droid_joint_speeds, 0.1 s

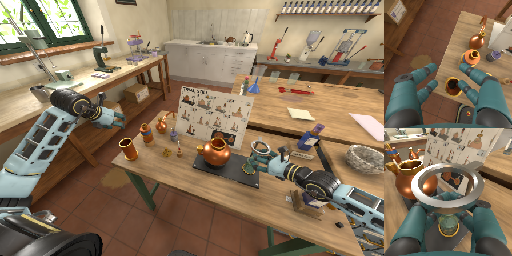R joints 68 69 -94 112 -108 5 -89, 543 -150 122, 63 66 -41, 72 -70 -1, 0, tips 19 -1 128, 19 9 128, -19 19 131, -19 -18 130. L joints -2 61 26 116 -125 91 -66, 477 481 219, 55 15 -82, 26 -97 0, 40, tips 19 28 131, 19 -28 131, -19 -28 131, -19 28 131. Torso joints 680. Base. Head 16 41. Camera 133 24 588, 72 21 -66, 27 -96 0

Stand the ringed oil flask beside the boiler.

[0.00, 0.00, 0.00, 0.00, 0.00, 0.00, 0.00, 1.00, 0.000, -0.150, 0.029, 0.000, 0.140, 0.040, 0.000, 0.140, 0.050, 0.000, -0.140, 0.050, 0.00, 0.00, 0.00, 0.00, 0.00, 0.00, 0.00, 0.64, 0.000, 0.000, 0.000, 0.000, 0.000, 0.000, 0.000, 0.000, 0.000, 0.000, 0.000, 0.000, 0.000, 0.000, 0.000, 0.00, 0.00, 0.00]
